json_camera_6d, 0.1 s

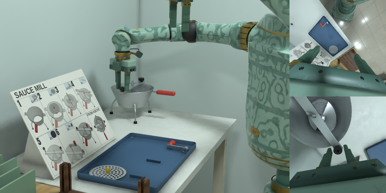R -94 -40 1951, -1 97 25, 76 18 -63, 38. L 103 -215 1396, -1 97 25, 23 25 -94, 110. Base. Camera 612, 1 -97 -25
{"right": {"position": [-0.094, -0.040, 1.951], "rotation": [0.653, -0.183, 0.734, 0.757, 0.175, -0.630], "gripper": 0.038}, "left": {"position": [0.103, -0.215, 1.396], "rotation": [0.972, -0.046, 0.230, 0.234, 0.247, -0.940], "gripper": 0.110}, "base": [0.000, 0.000, 0.000]}

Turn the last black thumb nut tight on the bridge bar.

{"right": {"position": [-0.094, -0.040, 1.950], "rotation": [0.230, -0.243, 0.942, 0.973, 0.071, -0.219], "gripper": 0.038}, "left": {"position": [0.103, -0.215, 1.396], "rotation": [0.972, -0.046, 0.230, 0.234, 0.247, -0.940], "gripper": 0.110}, "base": [0.000, 0.000, 0.000]}
